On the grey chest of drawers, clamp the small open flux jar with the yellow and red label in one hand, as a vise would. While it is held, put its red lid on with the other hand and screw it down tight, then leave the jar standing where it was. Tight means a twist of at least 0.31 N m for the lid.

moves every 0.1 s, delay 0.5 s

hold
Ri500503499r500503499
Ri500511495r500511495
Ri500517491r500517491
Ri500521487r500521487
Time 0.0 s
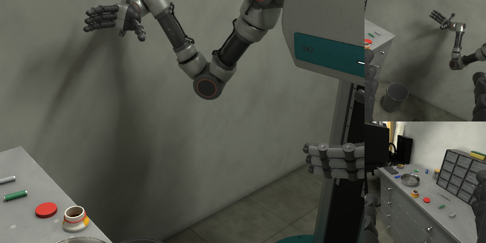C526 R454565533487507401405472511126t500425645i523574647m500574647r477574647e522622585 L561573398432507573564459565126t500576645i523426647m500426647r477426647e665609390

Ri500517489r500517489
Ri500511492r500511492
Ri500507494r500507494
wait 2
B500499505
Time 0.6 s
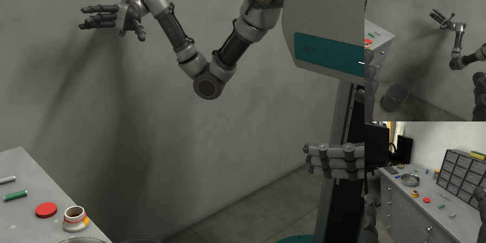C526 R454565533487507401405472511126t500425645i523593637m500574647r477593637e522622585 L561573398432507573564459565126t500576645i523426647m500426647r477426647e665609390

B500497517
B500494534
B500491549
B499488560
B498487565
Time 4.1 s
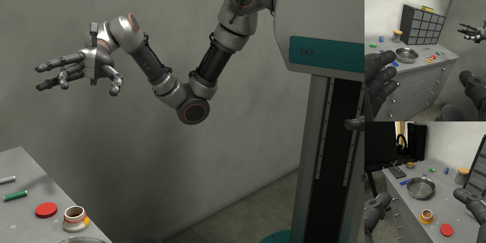C526 R447582464501519402401484496082t500445645i523602629m500544646r477602629e505627549 L571582400400505502501482598084t500556646i523455647m500455647r477455647e705605423

R501518487505511496500t500499500i500501500m500499500r500501500 L493492495493488512500t500492500i500504500m500504500r500504500e493497490
R501517487506511495500t500503499m500501500 L495492495493488513500t500499499i500501500m500501500r500501500e490501494
R502517487506511495500 L497491495493489513500t500499500i500501500m500501500r500501500e486507501
R502517488506511496500 L498491496492489513500t500499500i500498500m500498500r500498500
R502516489506511496500t500502500 L499493496492489513500t500499500
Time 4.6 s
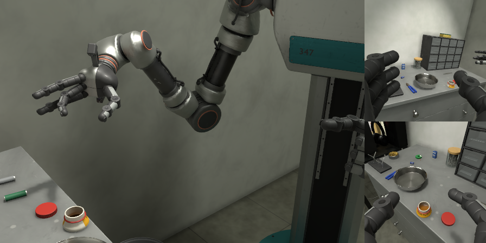C526 R446593456483530406401492515065t500456645i523602629m500539646r477602629e512631543 L563578399404482479479495598075t500549645i523457646m500457646r477457646e697613427

R503516490506510495500 L499494495492489513500t500499500i500499500m500499500r500499500
R504515490506510495500 L500495495492489513500
R504515490506511496500 L500496496492490513500
R505515491506511496500 L500498496492490513500
R505514491506511496500 L500500497492490513500
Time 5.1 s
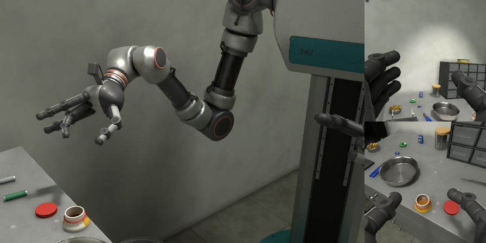C526 R446603449468542415406498535062t500459644i523603629m500538646r477603629e520633533 L561573396418456464459501591069t500545645i523458647m500458647r477458647e691615425

R505514492506511496500 L500501498491490513500e476505500
R506514492506510495500 L499502499490490513500
R506512493505510495500 L498504500490490512500
R506512494505510496500 L497506501490491512500
R506511494505509497500 L496508502489491512500
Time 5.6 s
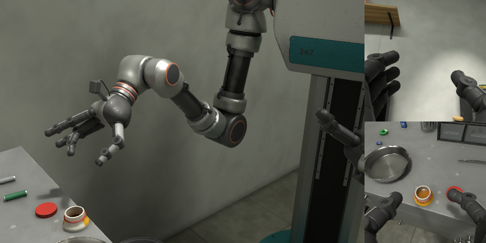C526 R448612444456554428415501553061t500460645i523603629m500538646r477603629e528634522 L562570393440432458441502581070t500545645i523458647m500458647r477458647e680620428

R505510495504508497500 L495510503488491511500
R504509496504507497500 L493512504488491511500
R504508496504506497500 L491513505488492511500
R503506497503505498500 L489514506487492510500e462492494
R503504497502504498500 L489516506487492509500e462487489
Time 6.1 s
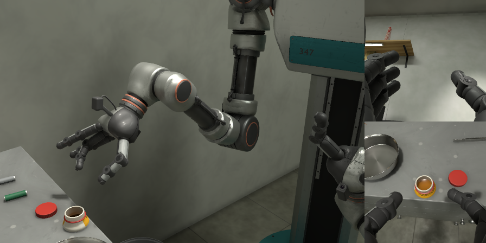C526 R451619441448564443427502568061t500460645i523603629m500538646r477603629e536632512 L561572393466413465427501568070t500545645i523458647m500458647r477458647e665623428

R502503498 L489515506489494508500e464487492
L489513506490495506500
L491510506491496505500
L493508505493497504500
L496505502496498502500
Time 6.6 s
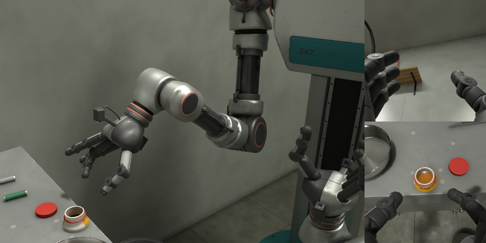C526 R453623439445570454436500577061t500460645i523603629m500538646r477603629e540631506 L557579397489402484417500555070t500545645i523458647m500458647r477458647e645622428

L498501501499499501500
L500500500
hold
hold
hold
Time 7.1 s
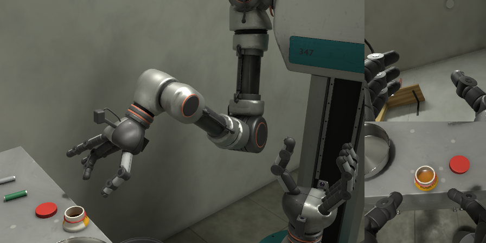C526 R454624438445571455437500577061t500460645i523603629m500538646r477603629e541631505 L553586400500400500413500549070t500545645i523458647m500458647r477458647e629616426

R494507495500501500500
R488513490
R485517488
R484518488
R486517489
R489516490t500503500m500497500
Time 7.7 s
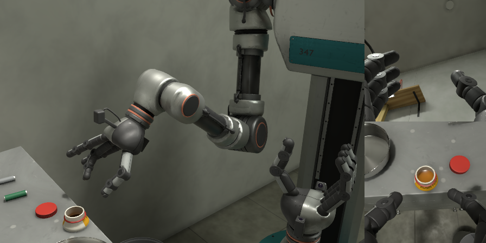C526 R454624438445571455436500577061t500460645i523603629m500538646r477603629e541631506 L553586400500400500412500548070t500545645i523458647m500458647r477458647e627616426

R491513493t500508500m500492500
R493509495t500512500m500488500
R497505497t500512500m500488500
Rt500512500m500489500
Rt500502500i500499501m500497500r500499501
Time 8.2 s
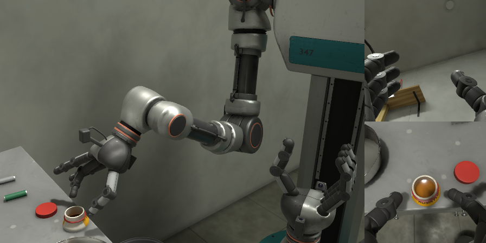C526 R446632432445571456437500578061t500460645i523603629m500538646r477603629e537630504 L553586400500400500412500548070t500545645i523458647m500458647r477458647e627616426

Rt500505499i500497503m500492498r500497503
Rt500508497i500494505m500485495r500494505
Rt500510497i500493506m500484495r500493506
Rt500512497i500493505m500484495r500493505e495501505
R499499500t500511497i500494505m500484495r500494505e481504518
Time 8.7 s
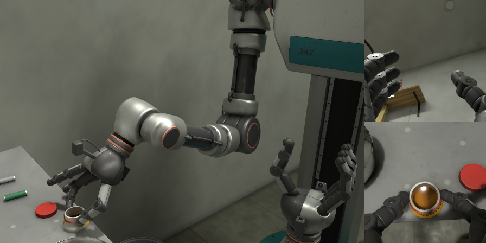C526 R443637430445571455437500578036t500472645i523603629m500525647r477603629e535629504 L553586400500400500412500548070t500545645i523458647m500458647r477458647e627616426

Ri500493505r500493505e468505529
Ri500493504r500493504e462503534
R500500501500500500500i500496503r500496503e459499535
Re457495533
R501500500e456491531
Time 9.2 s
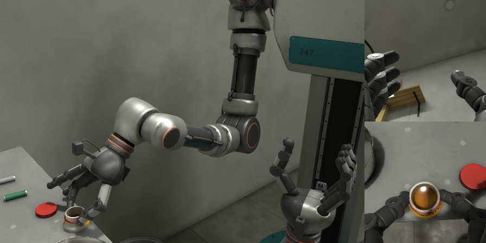C526 R443637430445571455437500578034t500473645i523596635m500524646r477596635e535630504 L553586400500400500412500548070t500545645i523458647m500458647r477458647e627616426

Re456487528
Re456482526
Re456478523
Re457475520
Re459472517
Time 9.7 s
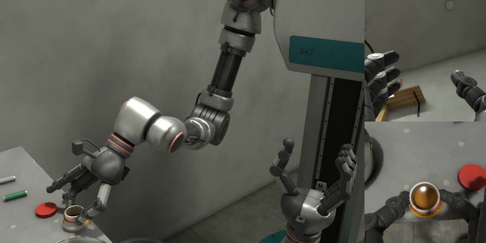C526 R443636430444570456438499578034t500473645i523587641m500524646r477587641e515630522 L553586400500400500412500548070t500545645i523458647m500458647r477458647e627615426

R500496500e465473512
R502487500e478482504
R504475499e489490497
R507463497e492492491
R512455496500498500500e492491487
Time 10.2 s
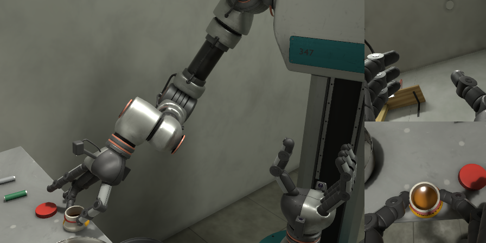C526 R443637430444570456438499578034t500473645i523589640m500524646r477589640e491620535 L553586400500400500412500548070t500545645i523458647m500458647r477458647e627616426

R521454494500494500500e492491486
R529457493500491499500e493492485
R535462491501488499500e495493484
R540467489501486500500e497494483
R543469488500485500500e498495481
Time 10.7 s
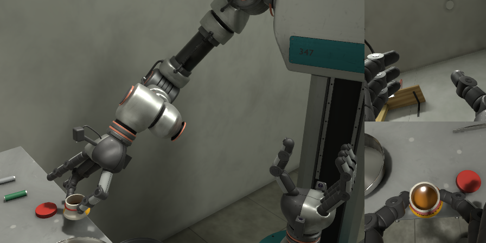C526 R445627429445570456438500578034t500473645i523589640m500524646r477589640e480611536 L553586400500400500412500548070t500545645i523458647m500458647r477458647e627616426

R543470488500485500500e499495479
R543471488500485500500e495489479
R543471488500484499500e494487477
R543471488500484499500e498489473
R544471487500484499500e502490469
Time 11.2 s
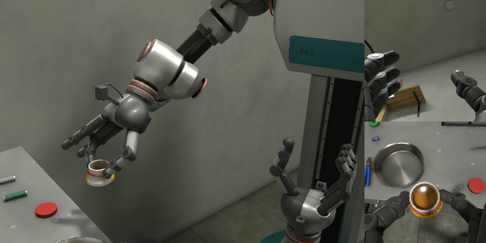C526 R462604425454571447424500565034t500473645i523589640m500524646r477589640e477607528 L553586400500400500412500548070t500545645i523458647m500458647r477458647e627615426

R544471487500484500500e505489468
R544472488500484500500e506488467
R545474488500484499500e508488466
R546475487500484499500e506484467
R546477487500484500500e500476471
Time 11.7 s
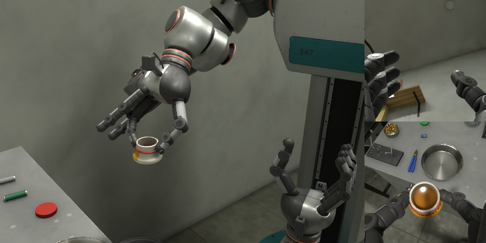C526 R486588419471571436409500541034t500473645i523589640m500524646r477589640e475602515 L553586400500400500412500548070t500545645i523458647m500458647r477458647e627616426

R547481487500485499500e503478472
R548485487500485499500e504478475
R549488486500484499500e506479476
R548492486500485499500e512486476
R545497487500487499500e517495477
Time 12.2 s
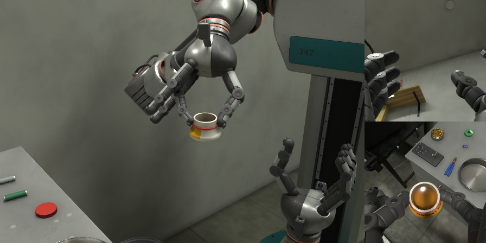C526 R511573412491571430401500513034t500473645i523589640m500524646r477589640e479595497 L553586400500400500412500548070t500545645i523458647m500458647r477458647e627616426

R538504489499490500500e516502484
R529511492499492500500
R519516495
R510515498500499499500
R504509499
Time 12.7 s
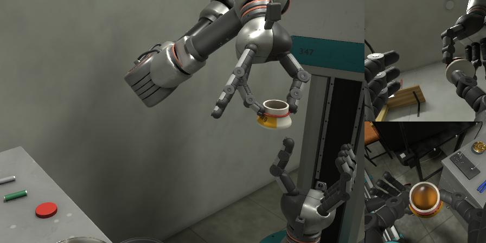C526 R538566404511571431401500484034t500473645i523589640m500524646r477589640e482583482 L553586400500400500412500548070t500545645i523458647m500458647r477458647e627615426

R501503500
hold
hold
R500503500
R500507501
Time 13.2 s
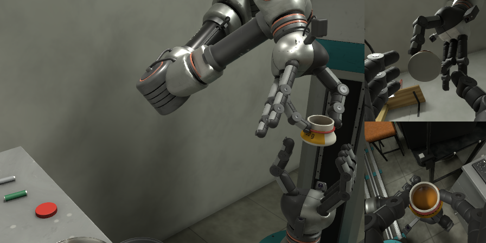C526 R552571400519571432404500473034t500473645i523589640m500524646r477589640e489586477 L553586400500400500412500548070t500545645i523458647m500458647r477458647e627616426

R500508501
R500508501500499500500 Lt500497500i500503500m500503500r500503500
R500508501 Lt500492500i500508500m500508500r500508500
R500507501 Lt500488500i500512500m500512500r500512500
R500504501 Lt500488500i500512500m500512500r500512500
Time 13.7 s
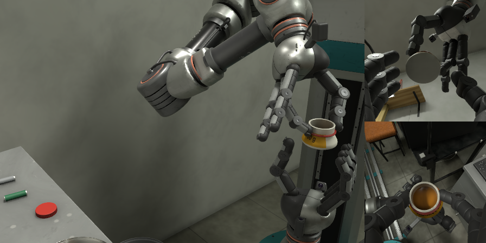C526 R553573400519571432404500473034t500473645i523589640m500524646r477589640e489587478 L553586400500400500412500548070t500545645i523458647m500458647r477458647e627616426

Lt500488500i500512500m500512500r500512500
Lt500491500i500511500m500499500r500511500
Lt500489497i500504499m500507498r500504499
Lt500477492i500507497m500514496r500507497
L500499500t500468487i500513495m500521494r500510496
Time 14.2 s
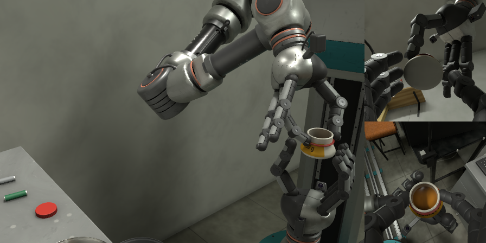C526 R553577401520571432404500472034t500473645i523589640m500524646r477589640e489590480 L553586400500400500412500548058t500539645i523464647m500464647r477464647e627616426

Li500515495
Lt500469488i500519495m500525494r500512497
Rt500508498m500488497 Lm500526493
Rt500503499m500496499
Rt500499500m500501500 Li500518495
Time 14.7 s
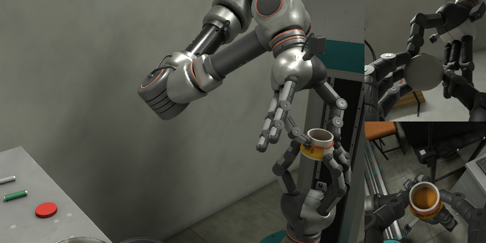C526 R553577401520571432404500472034t500473645i523589640m500524646r477589640e489590480 L553586400500400500412500548047t500531645i523473647m500467647r477477646e627616426

R499499501t500498500
R499498501t500498500m500502500
R500490501500499501500t500498500m500502500
R499482501501497501500t500495500i500502498m500507500r500502498
R493476505503492501500t500489500i500506495m500512500r500506495
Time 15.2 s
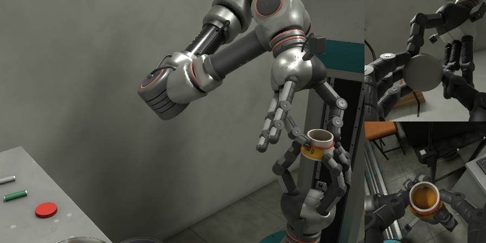C526 R553577401520571432404500472034t500473645i523589640m500524647r477589640e489591480 L553585400500400500412500548045t500530644i523473646m500467647r477478645e627615426

R484476509505488502500t500491500i500505496r500505496
R470483512505485503500i500513490m500507500r500513490
R459493513506483503500
R454500513506483503500i500510492r500510492
R453503512506484504500m500501500
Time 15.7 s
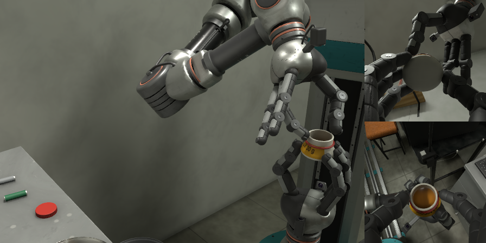C526 R552573401521571433405499470041t500469645i523589640m500527647r477589640e488588479 L553586400500400500412500548045t500530644i523474646m500467647r477478645e627616426

R454508512505484505500i500503497r500503497
R455511511505483505500i500502498r500502498
R455515511505483505500e483490522
R456518511504483506500e480483525
R457519511504483507500e483484522
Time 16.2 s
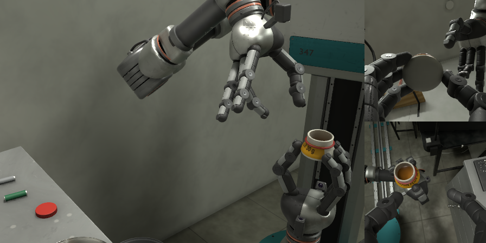C526 R535566408533579448417499445060t500460645i523600632m500538647r477600632e476579486 L553586400500400500412500548045t500530644i523474646m500467647r477478645e627616426

R457520511504484506500e489489516
R458521511504484506500e489486516
R458521511504483507500e490484514
R457521511503483507500e491483512
R458521511502484507500e492484510
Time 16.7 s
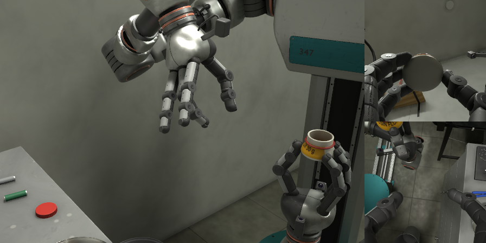C526 R511574415539586467439498421060t500460645i523603629m500538647r477603629e465573500 L553586400500400500412500548045t500530644i523474646m500467647r477478645e627616426

R458520511502484507500e493484509
R458521511501483507500e496491506
R458521511500483508500e498498505
R458521512500484508500e498499505
R458521512500484508500
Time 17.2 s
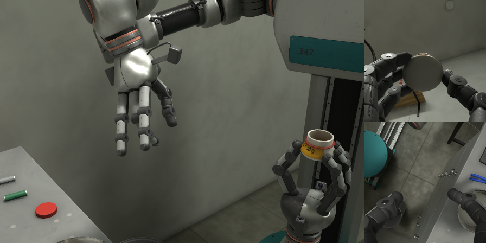C526 R487585421537592486467499406060t500460645i523603629m500538647r477603629e459565508 L553586400500400500412500548045t500530644i523474646m500467647r477478645e627615426

R458521511499483508500
R459521511499483508500
R459522512499483508500
R461524511499483508500
R463526510499484508500
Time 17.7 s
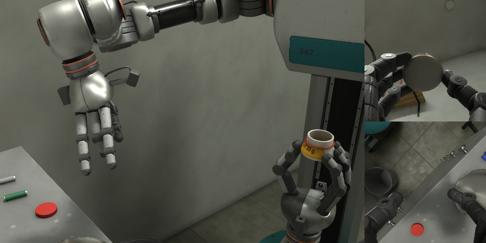C526 R463597428527596498498498400060t500460645i523603629m500538647r477603629e457561512 L553586400500400500412500548045t500530644i523474646m500467647r477478645e627616426

R468529509498484507500
R472530508497485506500
R478530507497487506500
R482527505498489505500
R487521503498491504500
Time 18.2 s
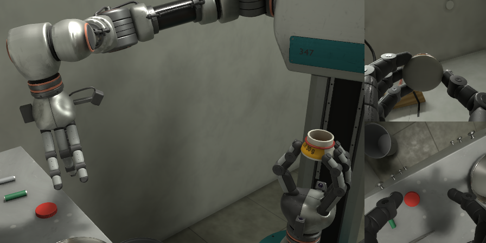C526 R440609434514599503530499405060t500460645i523603629m500538647r477603629e456562515 L553586400500400500412500548045t500530644i523474646m500467647r477478645e627616426

R491516502498493503500
R495509502
hold
R500500500500500501500
L500500500
